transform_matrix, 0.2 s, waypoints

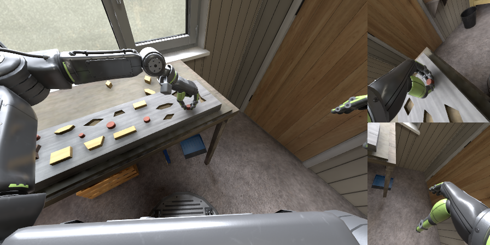R 278 -471 160, 1 0 -100, 99 -16 1, 96, tips 15 -12 123, 21 106 124, 4 106 125, -13 107 122, -28 104 102. L 470 -37 67, 2 -2 -100, -23 97 -2, 10, tips 16 -36 123, 24 -61 125, 5 -61 125, -10 -43 56, -22 -42 51. Base. Head -2 51. Camera 95 -6 426, 63 -2 -78, -4 -100 0
right matrix: 0.162 0.987 0.010 0.278 0.987 -0.162 0.004 -0.471 0.005 0.009 -1.000 0.160; gripper: 0.096; thumb: 0.015 -0.012 0.123; index: 0.021 0.106 0.124; middle: 0.004 0.106 0.125; ring: -0.013 0.107 0.122; little: -0.028 0.104 0.102
left matrix: -0.973 -0.230 0.017 0.470 -0.230 0.973 -0.020 -0.037 -0.012 -0.023 -1.000 0.067; gripper: 0.010; thumb: 0.016 -0.036 0.123; index: 0.024 -0.061 0.125; middle: 0.005 -0.061 0.125; ring: -0.010 -0.043 0.056; little: -0.022 -0.042 0.051
base: 0.000 0.000 0.000
head: -0.041 0.893

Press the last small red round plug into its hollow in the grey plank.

right matrix: 0.163 0.987 0.009 0.278 0.987 -0.163 0.004 -0.471 0.005 0.009 -1.000 0.160
left matrix: -0.974 -0.226 0.011 0.469 -0.226 0.974 -0.007 -0.035 -0.009 -0.009 -1.000 0.065; gripper: 0.000; thumb: 0.016 -0.038 0.122; index: 0.023 -0.059 0.125; middle: 0.005 -0.060 0.124
